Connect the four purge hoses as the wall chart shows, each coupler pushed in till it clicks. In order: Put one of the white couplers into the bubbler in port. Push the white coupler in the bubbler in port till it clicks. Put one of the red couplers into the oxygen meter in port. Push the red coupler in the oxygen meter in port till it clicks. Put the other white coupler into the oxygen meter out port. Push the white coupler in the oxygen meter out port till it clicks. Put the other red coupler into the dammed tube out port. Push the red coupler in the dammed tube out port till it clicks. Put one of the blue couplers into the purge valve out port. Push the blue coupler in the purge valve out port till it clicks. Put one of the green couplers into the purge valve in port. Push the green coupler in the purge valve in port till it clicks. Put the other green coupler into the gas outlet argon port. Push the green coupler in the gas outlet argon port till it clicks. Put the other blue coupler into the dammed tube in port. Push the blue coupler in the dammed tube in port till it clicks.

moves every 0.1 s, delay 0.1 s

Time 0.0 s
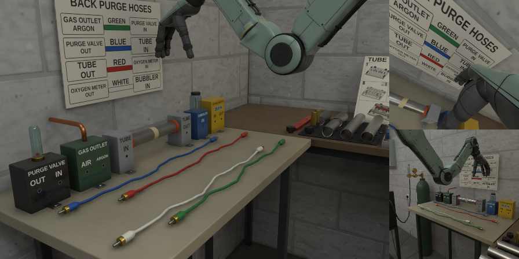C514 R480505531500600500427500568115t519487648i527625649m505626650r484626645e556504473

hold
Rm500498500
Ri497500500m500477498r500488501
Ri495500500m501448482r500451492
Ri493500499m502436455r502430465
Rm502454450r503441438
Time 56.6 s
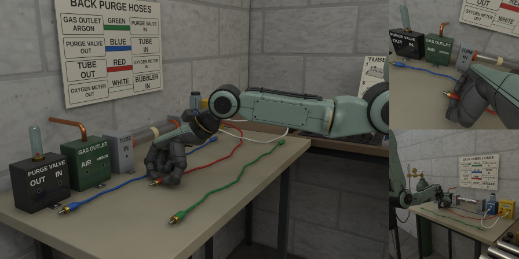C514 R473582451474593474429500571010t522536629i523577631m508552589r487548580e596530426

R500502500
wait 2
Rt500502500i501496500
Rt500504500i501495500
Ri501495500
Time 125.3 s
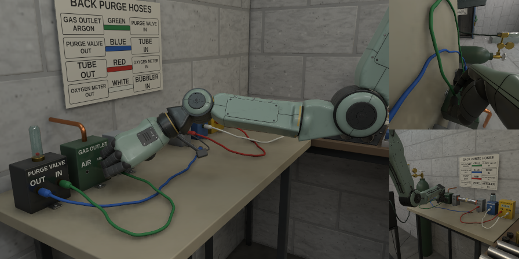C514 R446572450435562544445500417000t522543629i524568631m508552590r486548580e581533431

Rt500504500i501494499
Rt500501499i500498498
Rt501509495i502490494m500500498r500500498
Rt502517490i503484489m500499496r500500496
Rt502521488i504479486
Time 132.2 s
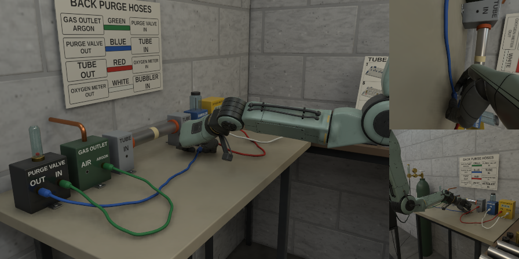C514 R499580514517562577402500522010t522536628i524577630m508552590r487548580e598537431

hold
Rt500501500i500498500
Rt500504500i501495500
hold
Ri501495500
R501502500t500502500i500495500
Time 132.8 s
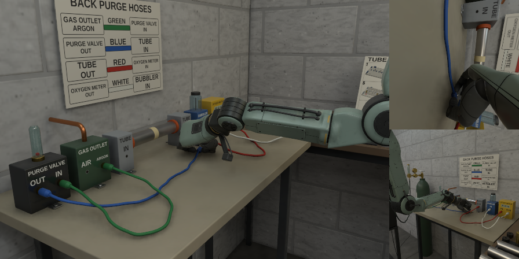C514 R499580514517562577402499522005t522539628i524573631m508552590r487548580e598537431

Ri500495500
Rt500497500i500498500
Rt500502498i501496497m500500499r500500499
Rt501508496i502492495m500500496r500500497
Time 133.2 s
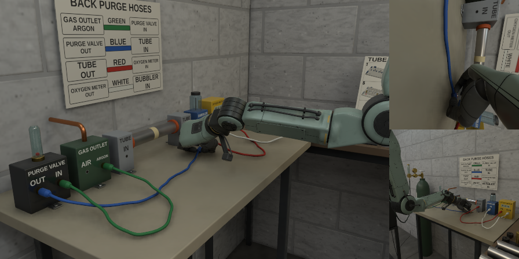C514 R499580514517562577402499522004t522538628i524571631m508552589r487548580e598537431

Rt501512495i502488494r500500496
Rm500500496
R501499500t501512495i502488495m500500496r500500497
R500496500m500500496r500500497
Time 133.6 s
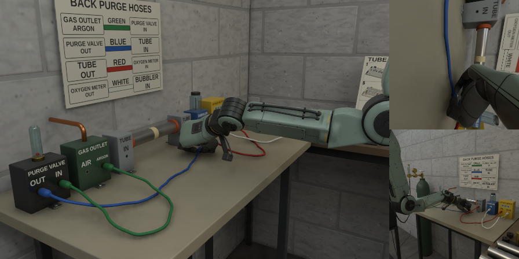C514 R499580514517562577402500522002t522540628i524570630m508553585r487548576e598537431

R498490498500498500500t501511496i502489495m500500496r500500497
R496484493500495500500t501507497i501493497m500500496r500501497
R493481486500491500500t501505498i501494498m500500496r500501497
R489478480500487500500m500500497r500501497
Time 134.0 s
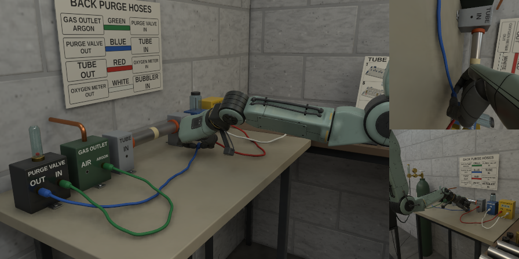C514 R498575512513562578401500517002t522540628i524569631m508553579r487549572e599537430

R486478477500484500500t501506497i501494497m500501497r500501497
R484481475500482500500t501508497i502493496
R485485474500482500500t501509496i502492495r500502498
R485488473499482500500t501510495i502490494
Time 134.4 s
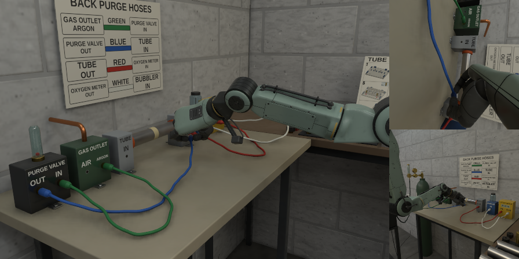C514 R490565500491561578401500489002t522540628i525569631m508554576r486550568e603538428

R485491473499482500500t501512495i501489494
R485494474499481500500t502513494i502488493
R485497474499481500500
R484499475499482500500
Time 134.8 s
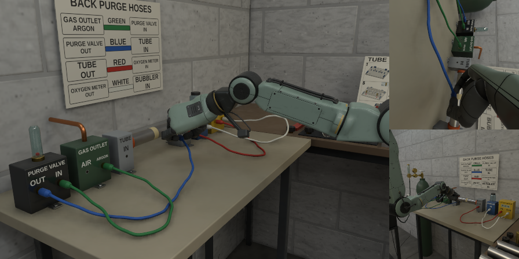C514 R483562488470562573408500462002t523540628i525569631m508554576r486552567e604538428

R483502474499482500500
R483504475499482501500
R483505475499481501500
R482507476499481500500
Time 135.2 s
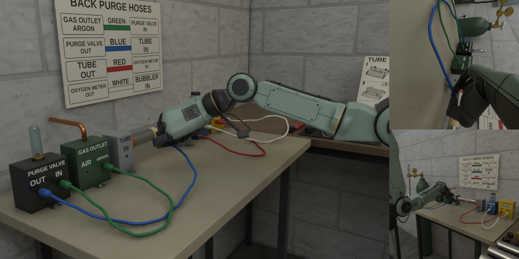C514 R475564476452562562421500438002t523540628i525569631m508554576r486552567e602538429

R480508477499482500500
R479510478499482500500
R478510484499484500500
R479510491499487500500
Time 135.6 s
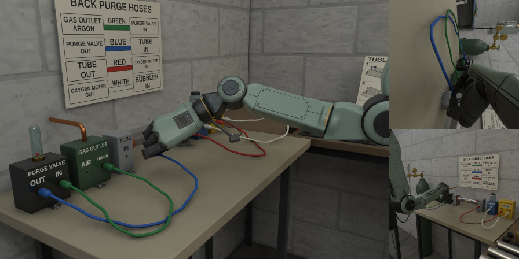C514 R466567467439562549437500422002t523540628i525569631m508554576r486552567e598537431

R481508499499492500500
R484506505
R489503505t501511495i501490494
R494501503t502512494i502489493
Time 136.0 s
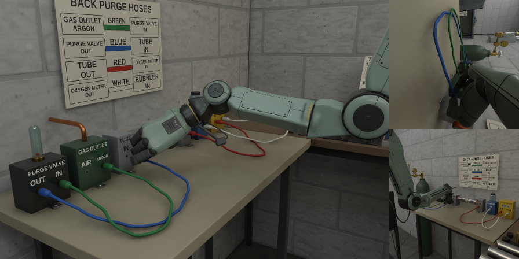C514 R458570467435562543445500416002t523540628i525569631m508554576r486552567e589535435

R497499502i502490494
Rt501507497i501493497m500501499
Rt500506498i500495498
hold
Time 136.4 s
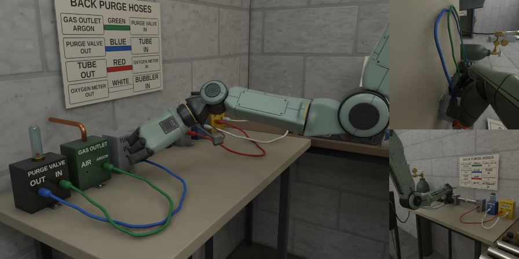C514 R457570467435562543445499416003t523540629i524569631m508554575r486552567e587534436

Ri501495497
Rt501506497m500500501
R498500501500499499500
R496500503
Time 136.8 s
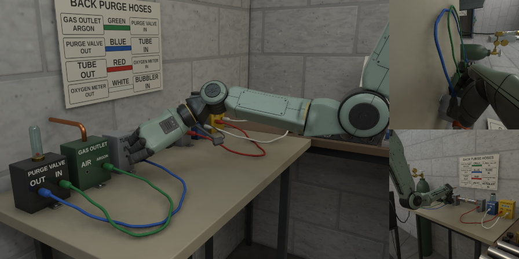C514 R457570467435563542445499416003t522540629i524569631m508555575r486552567e587534436

R495500504
R495500504
R495500503
R497500502
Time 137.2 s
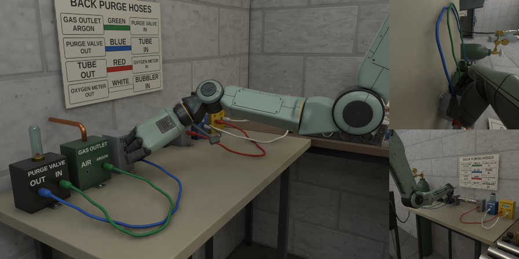C514 R454571469435563542446500416003t523540628i524569631m508555576r486552567e584533437

R498500502
hold
Rt500507497i501493497
Rt501508496i502492496
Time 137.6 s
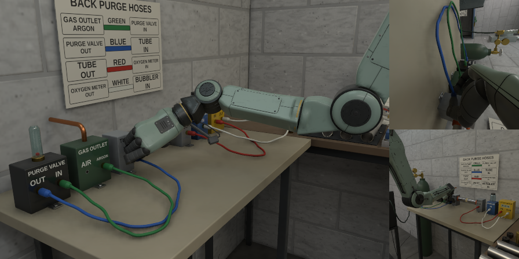C514 R454571469435563542446500416003t523540628i524570630m508555576r486552567e584533437

Rt501510495i502490495
R498500502t501512495i502489495
R497500503t501513494i502488493
R495500503
